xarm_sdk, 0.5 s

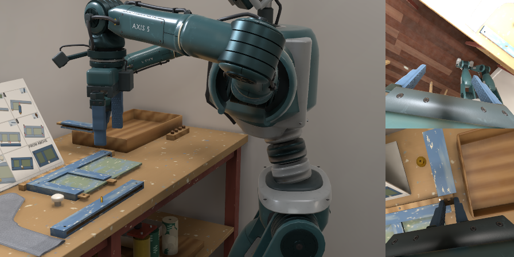R 553 -390 95, 25 -9 -96, -34 -94 0, 21. L 310 379 303, 0 0 -100, 0 -100 0, 110. Base. Camera 32 1378 583, 12 -96 -26, -99 -12 1
right.set_servo_cartesian([552.9, -389.7, 94.6, 179.9, -15.4, -19.6])
right.set_gripper_position(162)
left.set_servo_cartesian([310.5, 379.3, 303.2, 180.0, 0.0, 0.0])
left.set_gripper_position(850)
base.move(0.0, 0.0, 0.0)

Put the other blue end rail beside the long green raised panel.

right.set_servo_cartesian([418.8, -332.1, 93.9, 180.0, -15.0, -19.6])
right.set_gripper_position(4)
left.set_servo_cartesian([310.5, 379.2, 303.3, 180.0, 0.0, 0.0])
base.move(-0.1, -0.1, 0.0)
